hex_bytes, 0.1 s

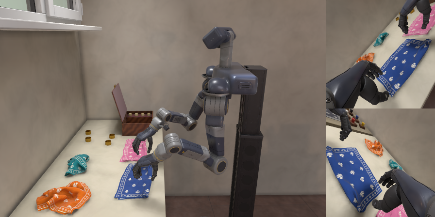R -111 643 1275, -10 99 -4, -91 -10 -41, 49, tips 15 15 125, 21 79 126, 4 79 125, -12 80 121, -28 82 110. L -78 641 1020, -9 100 3, 92 10 -37, 50, tips 15 -15 124, 21 -79 126, 4 -80 125, -13 -80 122, -27 -82 109. Base. Camera 1542, 0 29 96, 100 0 0

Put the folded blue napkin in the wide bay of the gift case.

8028647F381481473A7BE80080080080080080080080080080080080080080080082E7F97EF7E280D8C77AC800800800800800800800800800800800800800800800800800800
